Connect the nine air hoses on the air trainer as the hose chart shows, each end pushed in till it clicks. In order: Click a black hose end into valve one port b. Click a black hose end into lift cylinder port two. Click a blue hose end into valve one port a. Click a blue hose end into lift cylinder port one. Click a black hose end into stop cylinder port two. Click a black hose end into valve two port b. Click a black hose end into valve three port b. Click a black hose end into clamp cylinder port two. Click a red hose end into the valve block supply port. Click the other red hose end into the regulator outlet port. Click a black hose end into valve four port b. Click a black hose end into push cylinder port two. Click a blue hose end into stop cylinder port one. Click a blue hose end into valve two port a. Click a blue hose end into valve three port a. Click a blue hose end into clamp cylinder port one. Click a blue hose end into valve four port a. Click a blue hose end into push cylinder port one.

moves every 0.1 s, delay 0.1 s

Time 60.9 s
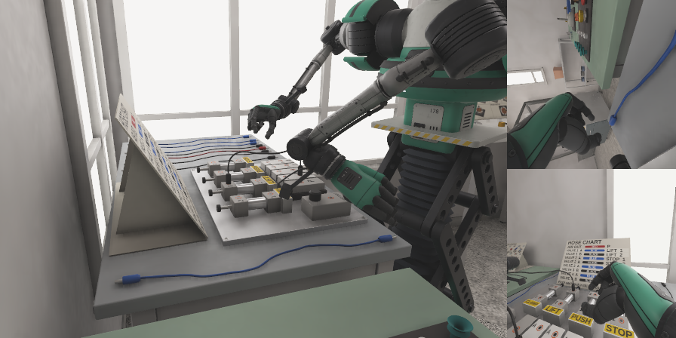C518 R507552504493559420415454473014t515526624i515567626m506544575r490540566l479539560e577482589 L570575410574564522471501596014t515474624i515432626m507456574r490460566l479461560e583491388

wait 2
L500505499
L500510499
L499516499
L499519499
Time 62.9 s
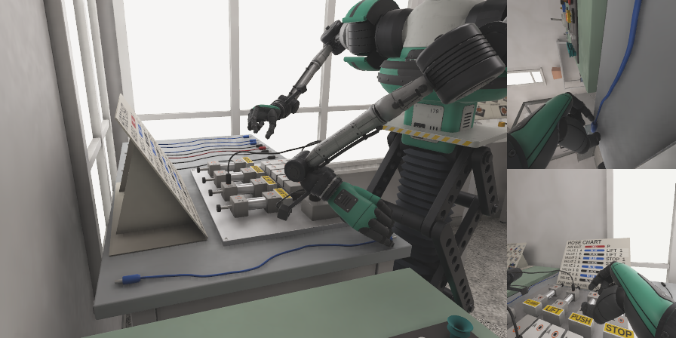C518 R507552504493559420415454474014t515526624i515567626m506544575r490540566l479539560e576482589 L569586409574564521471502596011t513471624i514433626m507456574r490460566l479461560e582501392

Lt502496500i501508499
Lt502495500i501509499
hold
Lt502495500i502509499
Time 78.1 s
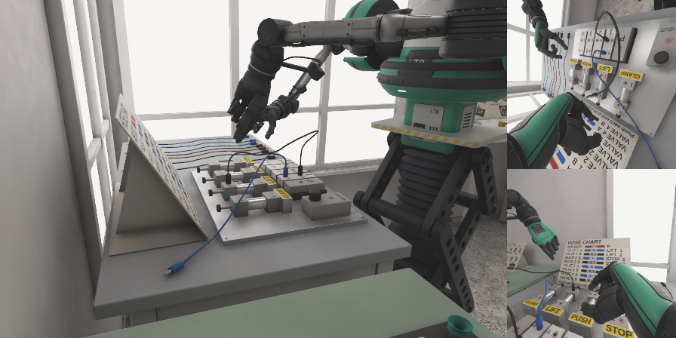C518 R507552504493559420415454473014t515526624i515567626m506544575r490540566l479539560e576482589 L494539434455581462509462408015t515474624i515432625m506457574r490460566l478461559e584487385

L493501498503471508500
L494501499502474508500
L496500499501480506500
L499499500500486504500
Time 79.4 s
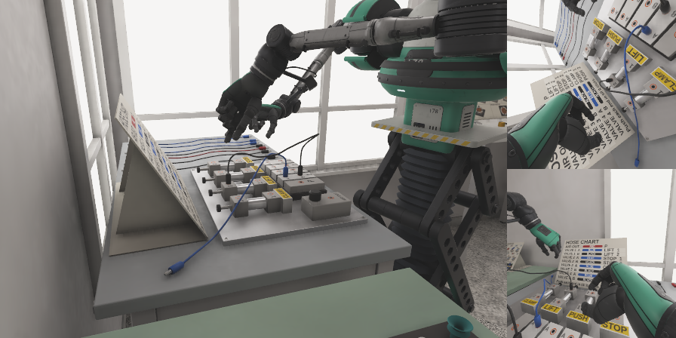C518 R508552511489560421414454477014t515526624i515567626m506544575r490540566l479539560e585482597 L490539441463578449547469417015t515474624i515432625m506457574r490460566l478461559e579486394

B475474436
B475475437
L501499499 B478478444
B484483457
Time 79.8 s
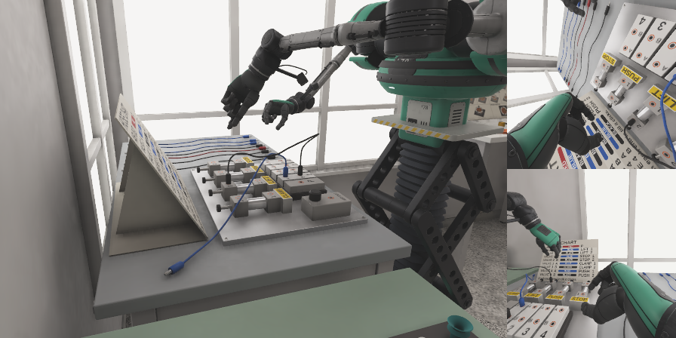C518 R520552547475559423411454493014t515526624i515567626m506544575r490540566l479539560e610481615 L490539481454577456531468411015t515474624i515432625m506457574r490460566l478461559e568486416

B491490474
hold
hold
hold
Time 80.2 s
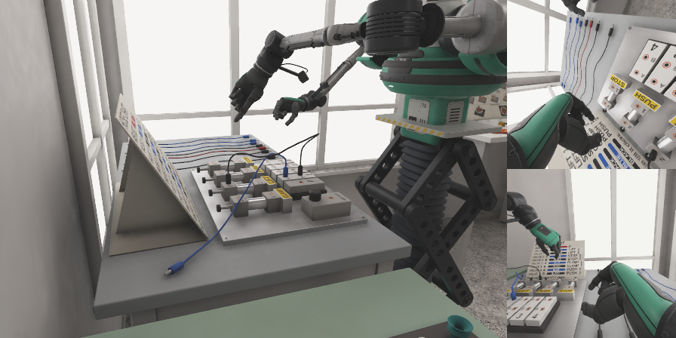C518 R526552557470559425411454499014t515526624i515567626m506544575r490540566l479539560e617482619 L491539493451577459526468409015t515474624i515432625m506457574r490460566l478461559e566486422

hold
L502499502
hold
hold
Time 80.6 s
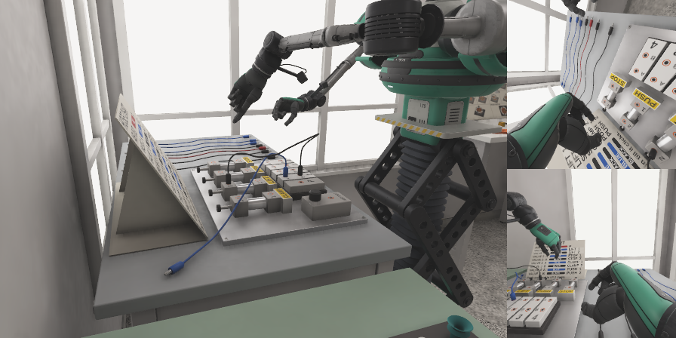C518 R525552557470559425411454499014t515526624i515567626m506544575r490540566l479539560e617482619 L491539493451577459526468409015t515474624i515432625m506457574r490460566l478461559e566486421

hold
R498499497502500496500 L500500492501502499500
R497499496504500493500 L501500484501504498500
R494500493506500490500 L502501471502505498500
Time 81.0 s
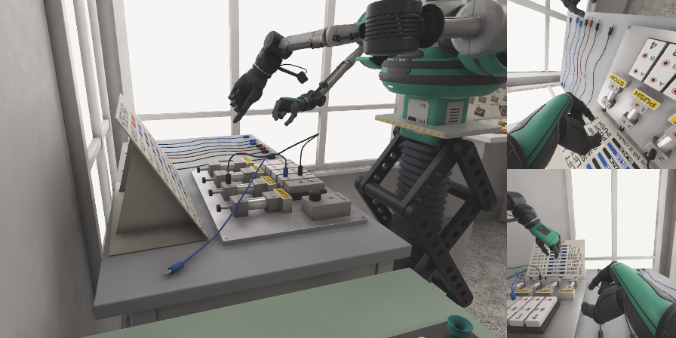C518 R525552556472562426410457498014t515526624i515567626m506544575r490540566l479539560e616480619 L491539491451578461524468408015t515474624i515432625m506457574r490460566l478461559e567486418

R491500490506500489500 L502503461502504498500
R488499487507500489500 L501505451502503498500
R486500485507500488500 L500505446502503498500
R485500484507500488500 L499506443
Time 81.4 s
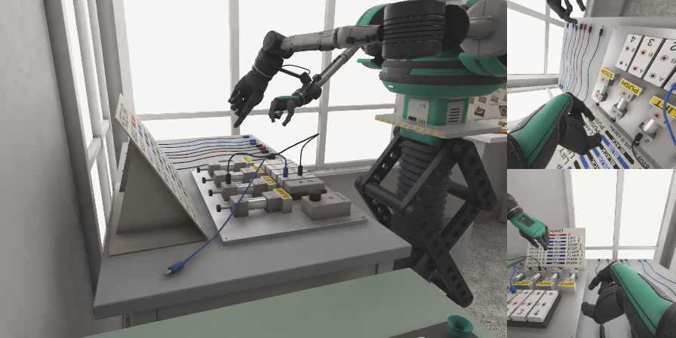C518 R521552552483572432404472495014t515526624i515567626m506544575r490540566l479539560e609477619 L492540474451580466518470406015t515474624i515432625m506457574r490460566l478461559e574488404

R484501484507500488500 L499507444502501499500e524503467
R483501483507500489500 L498508445502499500500
R482501482507500489500 L497508444502498500500
R481501481507500489500 L496509444501497500500
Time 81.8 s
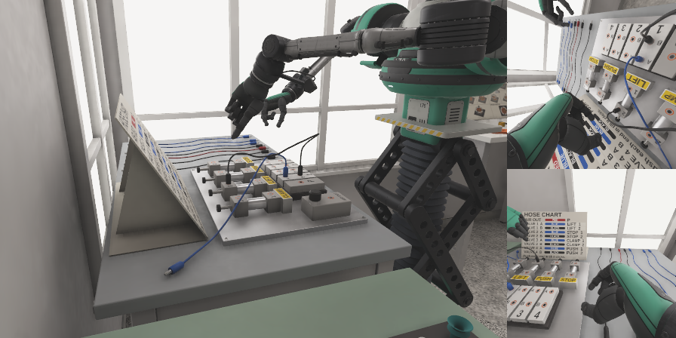C518 R515553545496580440401490492014t515526624i515567626m506544575r490540566l479539560e595474619 L491543451451581468517473405015t515474624i515432625m506457574r490460566l478461559e583490391

R480501480507500488500e461500494 L495509445501497501500
R479500478507500488500e464511494 L494510446502496501500
R478501478507500488500 L493511446502494501500
R476500477507500488500 L492512446502493502500
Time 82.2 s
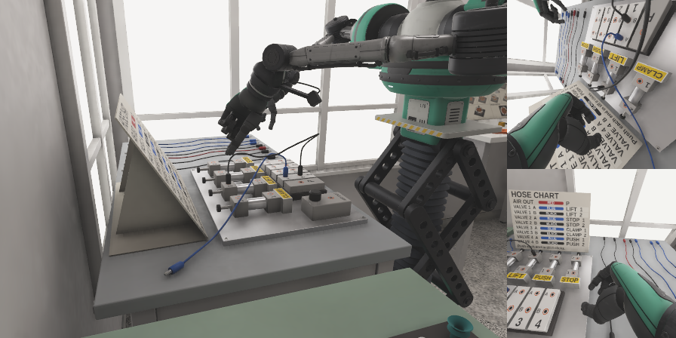C518 R507554536511585448401508492014t515526624i515567626m506544575r490540566l479539560e580478617 L489547428452582468522476405015t515474624i515432625m506457574r490460566l478461559e591493385

R476501476508500487500 L491513447502492503500
R475501474509500486500 L489514448502490504500
R473502473509500485500 L487516449502488504500
R471503471510500483500 L485519451503485506500
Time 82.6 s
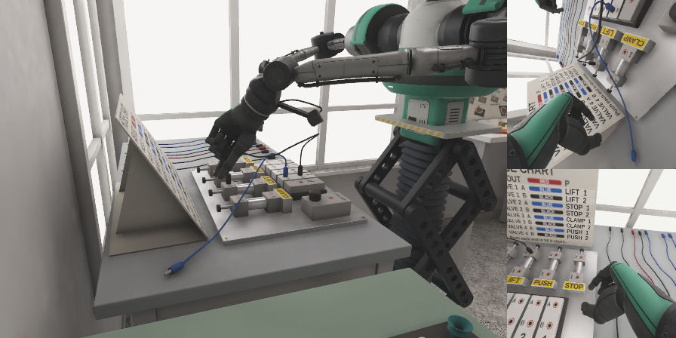C518 R498555526529586457404529493014t515526624i515567626m506544575r490540566l479539560e562495608 L485553406453581464535480409015t515474624i515432625m506457574r490460566l478461559e594497383

R469504469511500482500 L483521453503482507500
R468504467512500480500 L480525459503478509500e493509508
R469505467513500479500 L477527468503475511500
R473504471514499479500 L478529481503475511500
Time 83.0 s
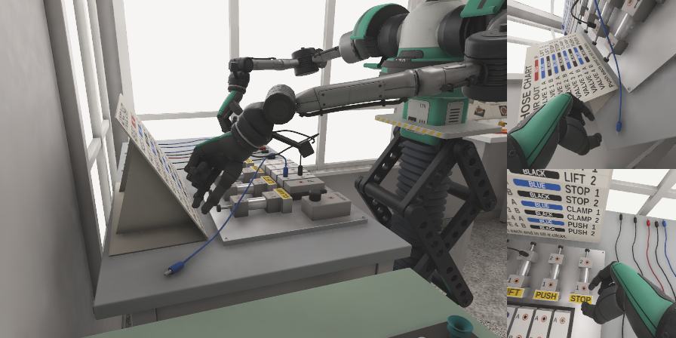C518 R486557514552579470416555499014t515526624i515567626m506544575r490540566l479539560e541505583 L477562387456578455561489421015t515474624i515432625m506457574r490460566l478461559e592502386

R480504478513499481500 L481529494503477510500
R488502488509500487500 L488523502501485508500
R495501496506500493500 L494515504500494505500
R499500501503500497500 L498507503500498502500
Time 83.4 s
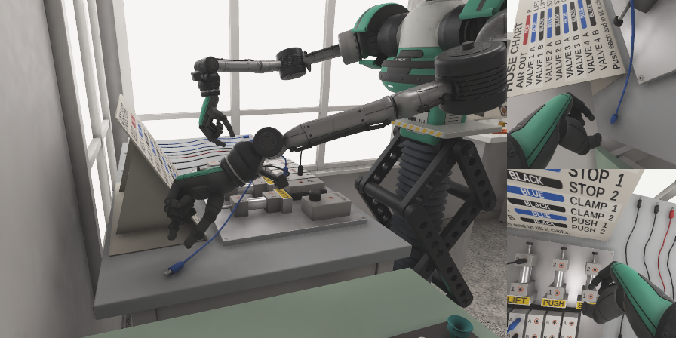C518 R479558506571568481432573508014t515526624i515567626m506544575r490540566l479539560e532504560 L471574383461575447580500441015t515474624i515432625m506457574r490460566l478461559e587508393

L499503502
R500500500501500500500
hold
hold
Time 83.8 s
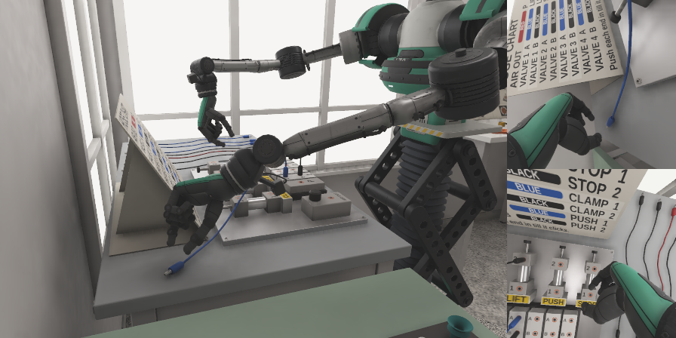C518 R479557506572567483434574510014t515526624i515567626m506544575r490540566l479539560e532503559 L471575383461575446581501442015t515474624i515432625m506457574r490460566l478461559e587508394

hold
hold
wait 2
R500500501 L500499501
hold
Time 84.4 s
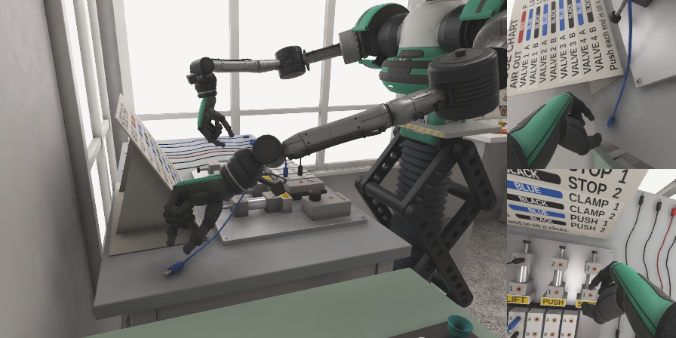C518 R479558506572567483434574510014t515526624i515567626m506544575r490540566l479539560e532503559 L471575384460575446581501441015t515474624i515432625m506457574r490460566l478461559e587508394

hold
hold
L500504501
L500509501
L499516502500499500500e498512509
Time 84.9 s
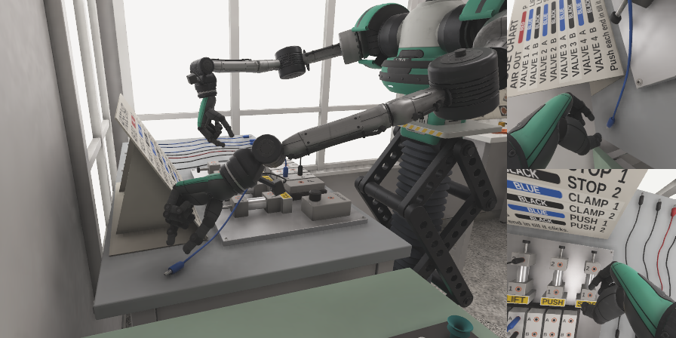C518 R479558506572567483434574510014t515526624i515567626m506544575r490540566l479539560e532503559 L470576384460575446581501441015t515474624i515432625m506457574r490460566l478461559e586509394

L499519501e496514512
L500519502500499500500
L500514500
L500512500
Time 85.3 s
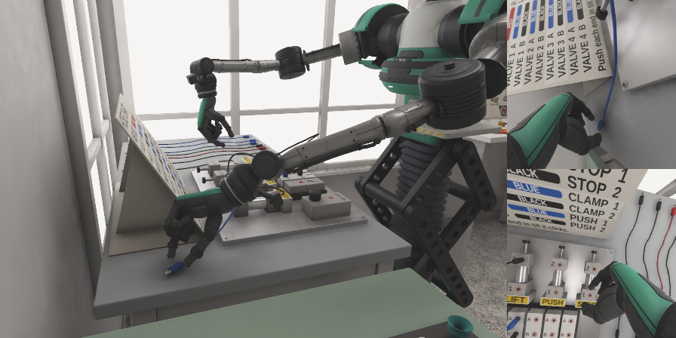C518 R479558506572567483434574510014t515526624i515567626m506544575r490540566l479539560e532503559 L470583385461575446582501443015t515474624i515432625m506457574r490460566l478461559e585514399

L500509500
L500505500
hold
Lt501499500
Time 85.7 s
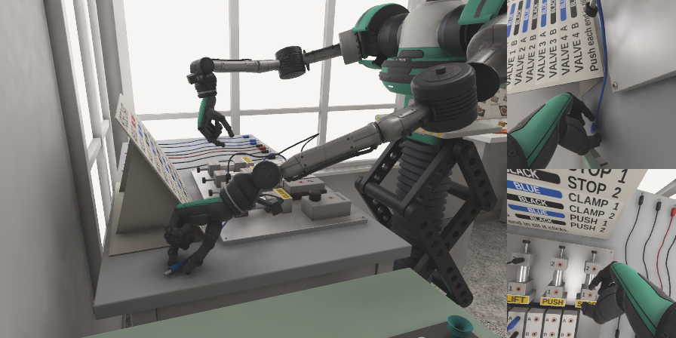C518 R479557507572567483434574510014t515526624i515567626m506544575r490540566l479539560e532503559 L470586384461574446582501443014t514474624i515433625m506457574r490460566l478461559e584515401

hold
Lt501497500i500502500
L501504500t501495500i500504500
L501505500
Lt501495500i500505500
L501506499t501496500i501506500
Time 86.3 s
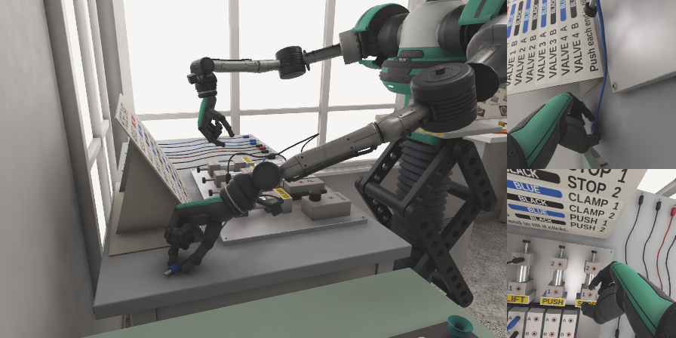C518 R479557507572567483434574510014t515526624i515567626m506544575r490540566l479539560e532504559 L470586385460574446582502442009t514470624i515434626m506457574r490460566l478461559e584515401

Lt501496500i501506500
Lt501496500i501507500
Lt501496500i501508499
Lt500496500i501509499
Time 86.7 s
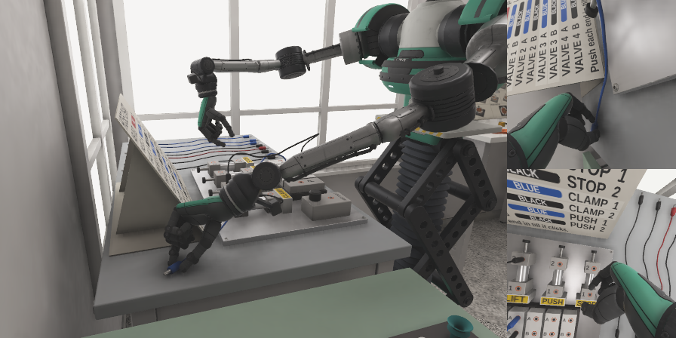C518 R479558507572567483434574510014t515526624i515567626m506544575r490540566l479539560e532504559 L469586385460574446582502442003t515466624i515438627m506457574r490460566l478461559e583515401

Lt500495500i501510499
Lt501498499i501507498
Lt502493497i502511496m500500498r500500498l501500499
Lt502488496i503516494m500500497r500500497l501500497
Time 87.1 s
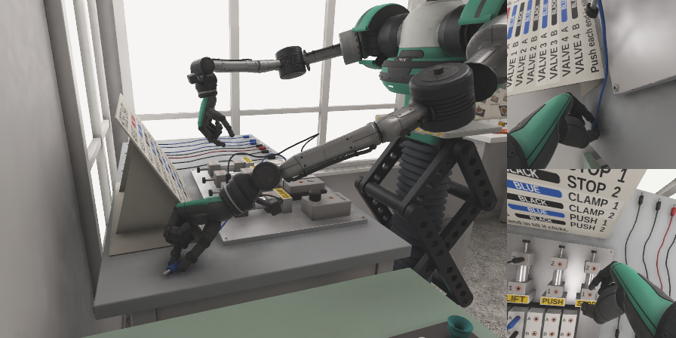C518 R479558507572567483434574510014t515526624i515567626m506544575r490540566l479539560e532504559 L469586385460574446582503442001t515464624i515439627m506456574r490460566l478461559e583515401

Lt501488496i503517494m500500497
Li503517494m500500497r500500497l501500497
L505505498t501487496i503520493m500500497r500500497l501500498
L507500501t502485495i504521492m500500497l500500498
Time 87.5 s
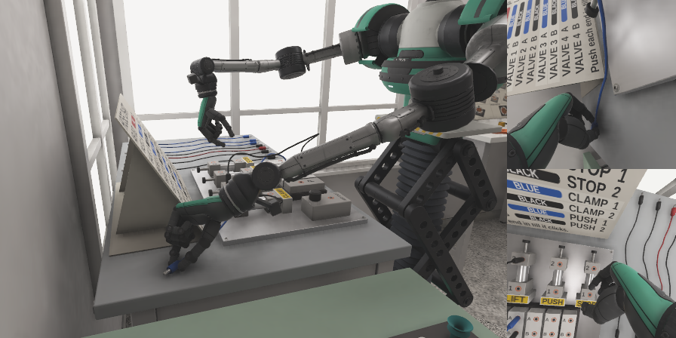C518 R479558507572567483434574510014t515526624i515567626m506544575r490540566l479539560e532504559 L469586385460574446582502442000t515463624i515440626m506456570r490460562l479461556e584515401

L510493504499501498500i504521492m500500497r500500497l500500498
L514484506498508498500t502483494m500500497l500500498e519494475
L517479508497516498500t502485495i502517494m500500497r500499497l500499498e520485471
L520481508497521497500t502484494i502518493m500500497l500499498e517480473
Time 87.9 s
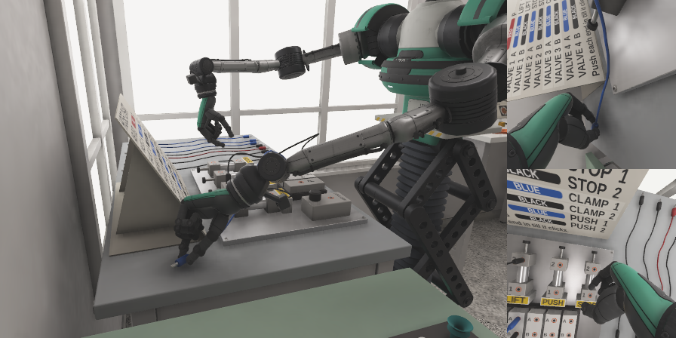C518 R479558506572567483434574510014t515526624i515567626m506544575r490540566l479539560e532504559 L474581387456573449575499434000t515464624i517441626m506456566r490460559l479460553e591513392

L519485508496524496500t502483494i502519493m500500497r500499498e514483479
L519488508496526495500
R500500500 L520488509496528495500t503483494m500499498r499499499l500499499
L520486510496530496500
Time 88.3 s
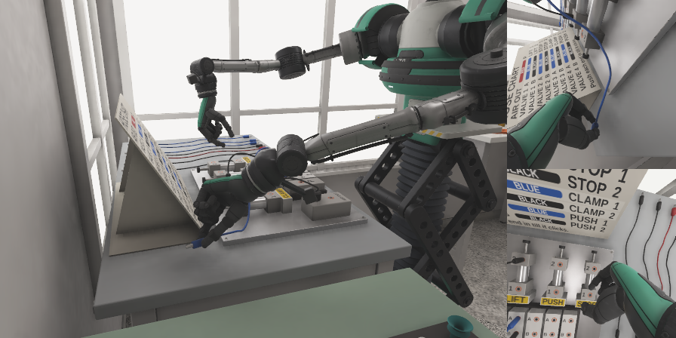C518 R479558506572567483434574510014t515526624i515567626m506544575r490540566l479539560e532504559 L482575391444574462547490412000t515464624i516441626m506456563r490459557l479459552e597508385

L521487510495531497500
L521488510495531497500r500499499
L521488510495530496500
L520488511494530496500
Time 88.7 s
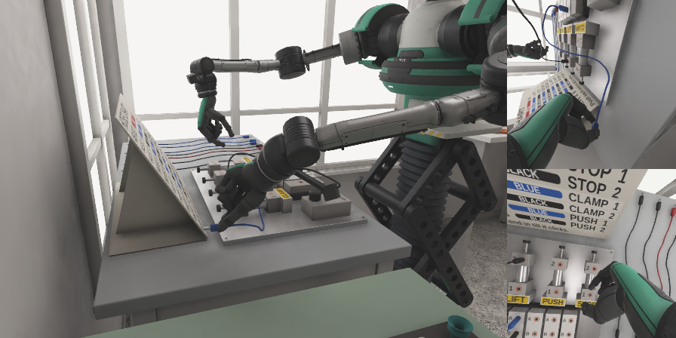C518 R479557506572567483434574510014t515526624i515567626m506544575r490540566l479539560e532504559 L490570396435574483505481402001t515464624i516441626m506455563r490458556l478458551e601508382

L520489512494530497500
L520489512494530497500
L520488512494530496500
L520489513493530496500
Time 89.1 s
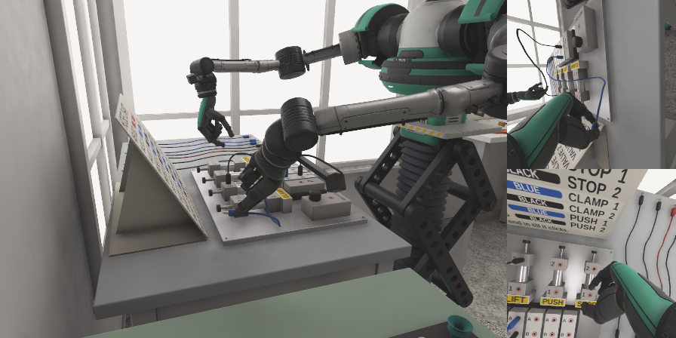C518 R479557506572567483434574510014t515526624i515567626m506544575r490540566l479539560e532504559 L499566402435576504464473411001t515464624i516441626m506455563r490457556l478459551e600505382

L519489514493530497500
L519490515493530497500
L518489515493530497500
L518489516492530497500
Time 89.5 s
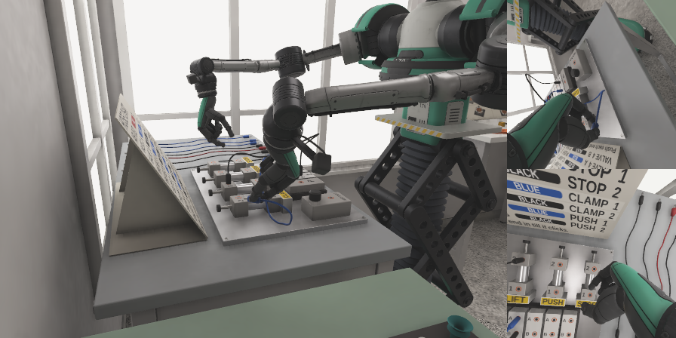C518 R479558506572567483434574510014t515526624i515567626m506544575r490540566l479539560e532504559 L507562408443579522430467437001t515464624i516441626m506455563r490457556l478459551e597502383

L517489517492530498500
L517490519491530498500
L516490520490529498500e488485505
L515489520490529498500
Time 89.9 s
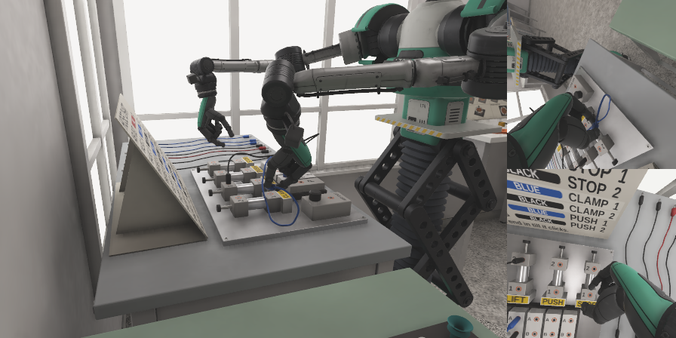C518 R479557506572567483434574510014t515526624i515567626m506544575r490540566l479539560e532504559 L515558416456584533410463476001t515464624i516441626m506455563r490457556l478459551e593498384

L515489521489529498500
L514491522488528499500
L513491523488528500500
L512491524487527501500
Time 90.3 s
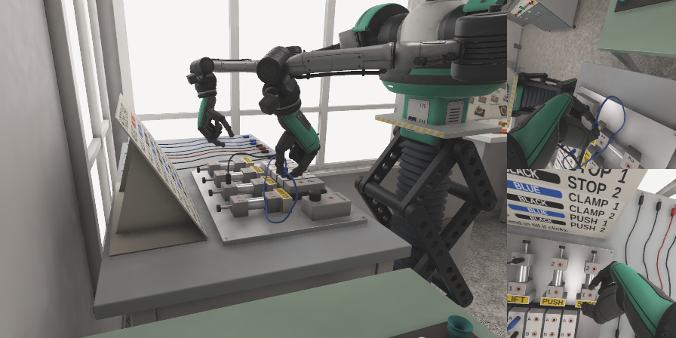C518 R479558506572567483434574510014t515526624i515567626m506544575r490540566l479539560e532503559 L521554425471590533409463520001t515464624i516441626m506455563r490457556l478459551e589493387

L510491524486527502500
L509492525486526503500t504483494
L507493526485526504500
L505494526485525506500e485484514
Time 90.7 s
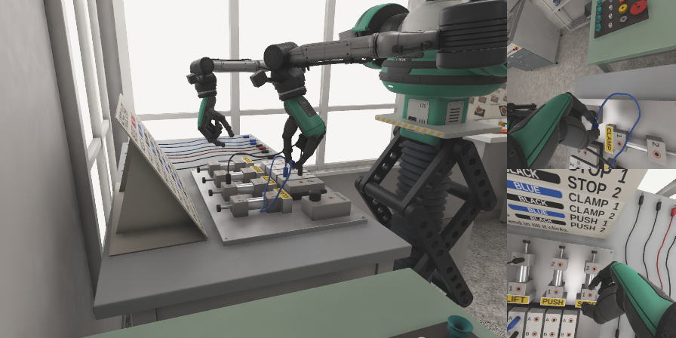C518 R479558506572567483434574510014t515526624i515567626m506544575r490540566l479539560e532503559 L525551435478595524426468559001t516464624i516441626m506455563r490457556l478459551e583489391

L504495526485524508500e485479516
L502495526485524510500t501482494i503520492e485475518
L500495527485523512500e485479520
L498499526486522514500
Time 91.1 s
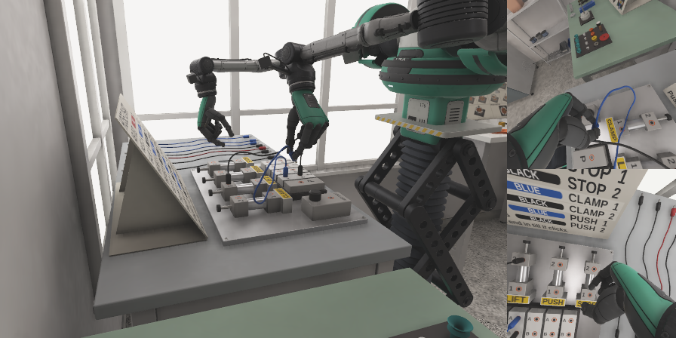C518 R479558506572567483434574510014t515526624i515567626m506544575r490540566l479539560e532504559 L525550445471595511456476587001t515464624i518441626m506455563r490457556l478459551e577480398

L495499525486522515500
L492501525487521517500t502484494i501518493
L489504524489521519500t502487496i500515495
L485507523491520521500t502488496
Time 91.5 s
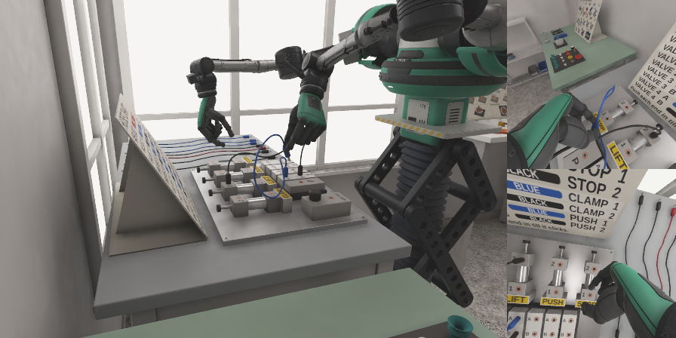C518 R479557507572567483434574510014t515526624i515567626m506544575r490540566l479539560e532504559 L521550455451587506490487599001t514464624i517441626m506455563r490457556l478459551e572478406

L481510522492519522500t502486495i502517494e491508517
L477516520493517521500t502484494i503519493e491515517
L475522516495515519500t503481493i504520492e492518517
L478525511498510513500e494517514
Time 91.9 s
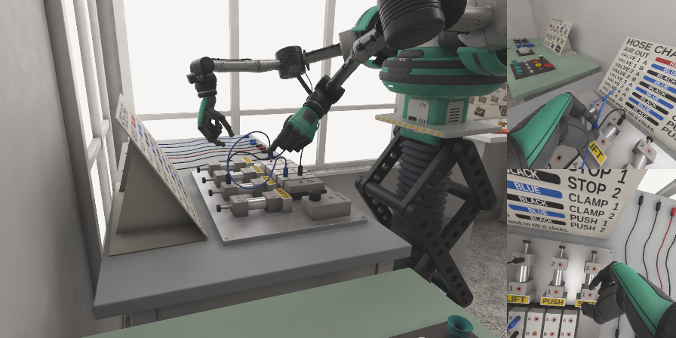C518 R479558506572567483434574510014t515526624i515567626m506544575r490540566l479539560e532504559 L511556464430571513517499599001t514464624i516442626m506455563r490457556l478459551e568482414

L484522506e496514511
L491517502i500520492
L496514501t505483494i499519492
L498508500t506488497i499514495r500499499
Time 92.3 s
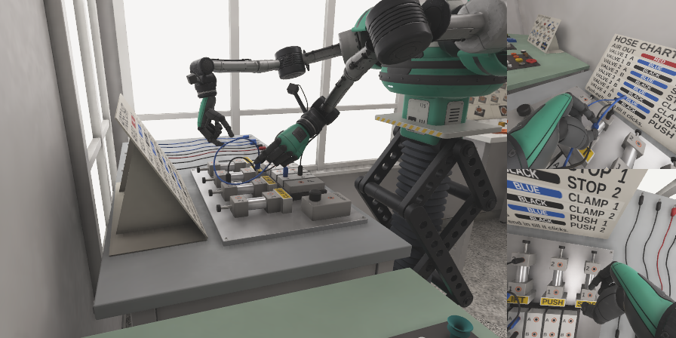C518 R479558507572567483434574510014t515526624i515567626m506544575r490540566l479539560e532503559 L506563466427567515521500598000t512464624i518442626m506455563r490457556l478459551e567487418

L500505500t506491498i499510497
Lr500499500
Lt502490497m500500501r500500501
Li502512496
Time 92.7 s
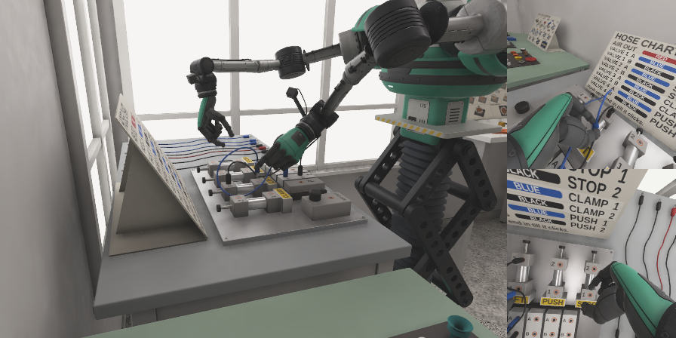C518 R479558506572567483434574510014t515526624i515567626m506544575r490540566l479539560e532503559 L506565466427567515520500598002t516465625i516441627m506455563r490457556l478458551e567488418

hold
hold
L501500499496500500500
L501500498493500501500
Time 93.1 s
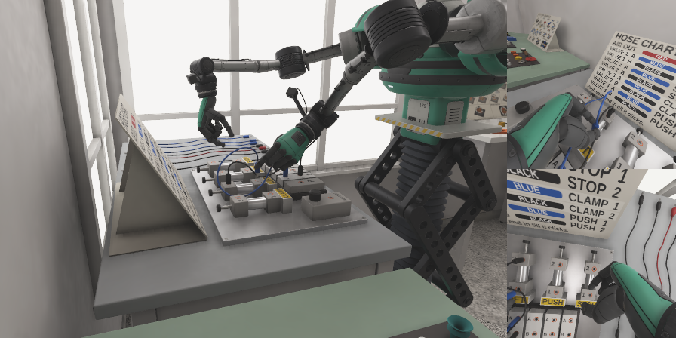C518 R479558506572567483434574510014t515526624i515567626m506544575r490540566l479539560e532503559 L506565466427567514520502598002t515465625i516442626m506455563r490457557l478459551e567488419

L501502499
L501503500498500500500
L500503500
L500502500
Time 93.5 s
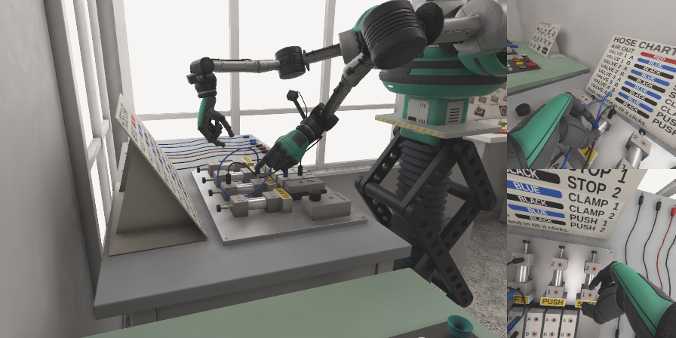C518 R479558507572567483434574510014t515526624i515567626m506544575r490540566l479539560e532503559 L507566465427568511520506598002t515465625i516442626m506455563r490457557l478459551e566489420

hold
hold
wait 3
L500501500
L500503500
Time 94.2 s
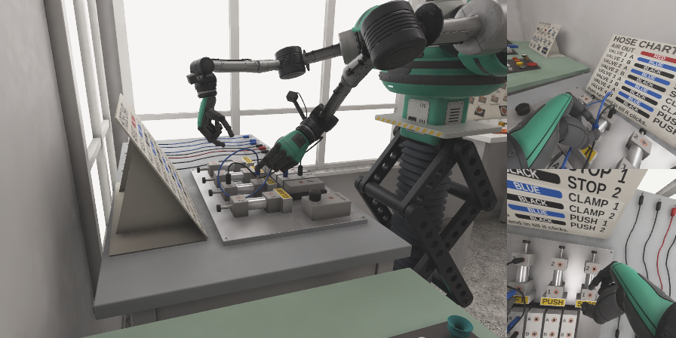C518 R479558506572567483434574510014t515526624i515567626m506544575r490540566l479539560e532503559 L507566466427568511520506598002t515465625i516442626m506455563r490457557l478459551e566489421

L501504500
L501503500
L500502500
hold
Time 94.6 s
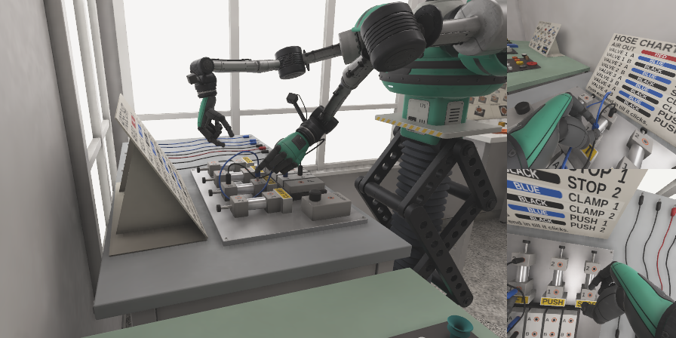C518 R479558507572567483434574510014t515526624i515567626m506544575r490540566l479539560e532503559 L507568466427568511520506598002t515465625i516442626m506455563r490457557l478459551e566490421

L500501500
hold
hold
Lt501488497i502513496
Lt501486496i503515495
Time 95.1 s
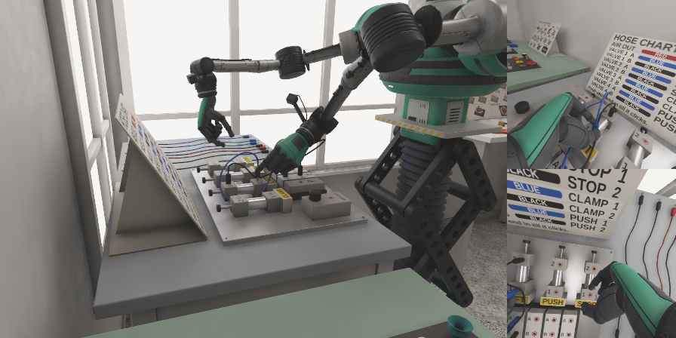C518 R479557507572567483434574510014t515526624i515567626m506544575r490540566l479539560e532503559 L507568466427568511520506598002t515465625i516442626m506455563r490457557l478459551e566490421

Lt501484495i503516494r500500499
Lt501483494i503518493m500500499
Lt501488496i502513495
hold
